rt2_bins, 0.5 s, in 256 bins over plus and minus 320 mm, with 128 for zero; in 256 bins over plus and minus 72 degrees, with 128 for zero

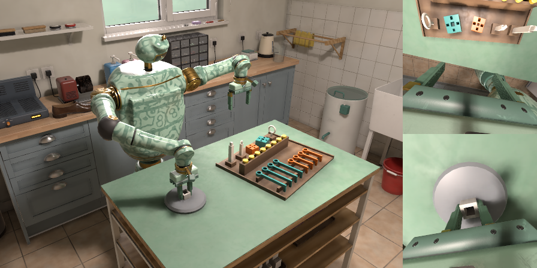R 554 -131 33, 3 0 -100, 0 -100 0, 34. L 339 362 238, 0 0 -100, 0 -100 0, 110. Base. Camera 1488 -743 904, -71 53 -47, 60 80 -1

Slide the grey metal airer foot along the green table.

0 108 144 128 128 128 128 200 128 128 128 128 128 128 0 128 128 128
